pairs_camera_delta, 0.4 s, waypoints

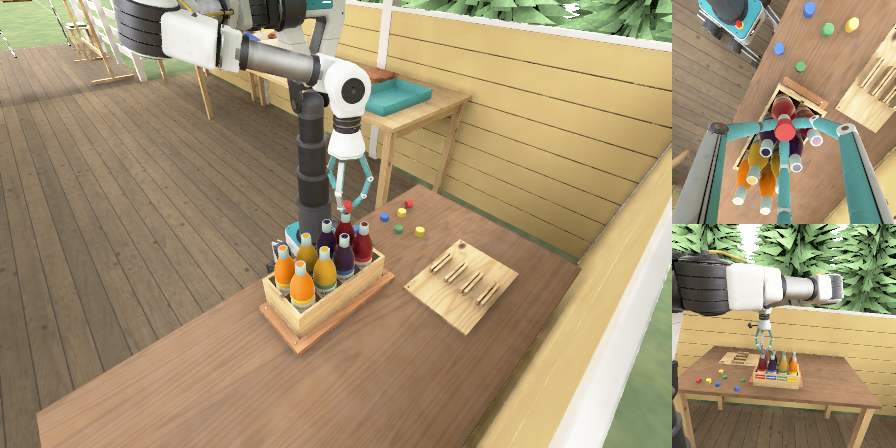R 25 -49 799, 1 77 64, 67 47 -58, 25, tips 0 -17 198, 17 10 199, -16 10 199. Base. Camera 721, 2 -76 -66

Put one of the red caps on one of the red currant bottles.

position x=+0 y=+6 z=+4 rotation rx=+0.7 ry=+0.1 rz=-0.1 grip=-15 thumb thumb_x=+0 thumb_y=+18 thumb_z=-6 index index_x=-26 index_y=-15 index_z=-10 middle middle_x=+25 middle_y=-15 middle_z=-12 | base forward=+0 left=+0 turn_left=+0.0
